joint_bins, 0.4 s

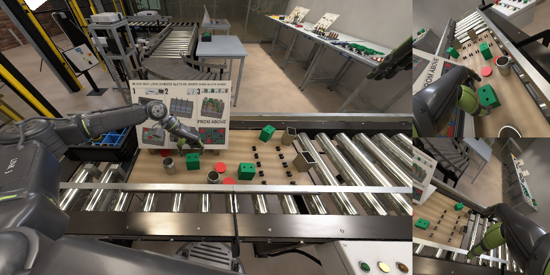R joints 138 64 -91 108 -82 98 -136, 404 -294 436, 0 0 -100, 100 0 0, 96, tips 15 -12 123, 21 106 124, 4 106 125, -13 107 122, -28 104 102. L joints 78 52 -87 102 110 -57 -31, 431 134 90, -18 -6 -98, -27 96 0, 47, tips 15 -4 124, 15 -89 125, 6 -44 74, -10 -40 66, -21 -39 60. Torso joints 463. Base. Head 10 47. Camera 101 13 559, 67 12 -73, 17 -98 0

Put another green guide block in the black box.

128 128 128 128 128 128 128 255 128 128 128 128 128 128 128 128 128 128 128 128 128 128 128 118 123 128 117 129 130 114 125 128 128 128 128 128 128 128 128 128 128 128 128 128 128 128 128 128 128 128 128 128
